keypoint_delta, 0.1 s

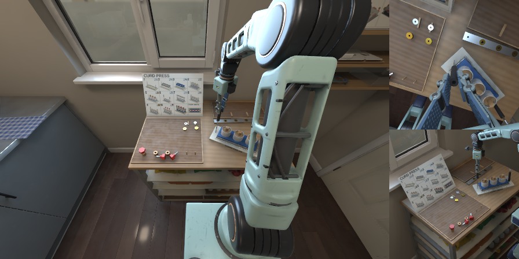R 140 462 545, 0 100 0, 81 0 58, 17. Base. Camera 1561, 0 76 65, 100 0 0

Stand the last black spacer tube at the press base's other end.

R500510500506500505494500495 B500500500
